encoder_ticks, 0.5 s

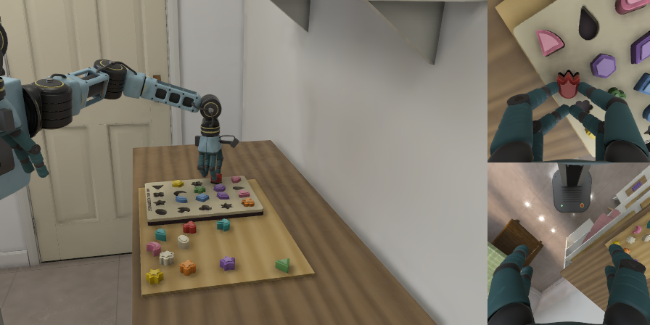R joints 119 28 -80 120 124 -97 6, 283 -37 1220, 0 0 -100, 0 100 0, 112, tips 19 -66 131, 19 66 131, -19 66 131, -19 -66 131. L joints 81 113 -101 78 -82 72 -111, 206 697 957, 0 0 -100, 27 -96 0, 23, tips 19 19 131, 19 -21 131, -19 -6 127, -19 8 127. Torso joints 774. Base. Camera 943 -433 1513, -45 82 -36, 88 48 2
3403,2368,1139,3412,3464,949,2119,112,19,-66,131,19,66,131,-19,66,131,-19,-66,131,2965,3331,901,2933,1112,2866,784,23,19,19,131,19,-21,131,-19,-6,127,-19,8,127,774,0,0,2048

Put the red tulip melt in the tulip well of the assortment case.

3403,2368,1139,3412,3463,949,2119,112,19,-66,131,19,66,131,-19,66,131,-19,-66,131,2995,3322,864,2921,1106,2855,782,9,19,10,128,19,-6,126,-19,-3,127,-19,6,126,774,0,0,2048
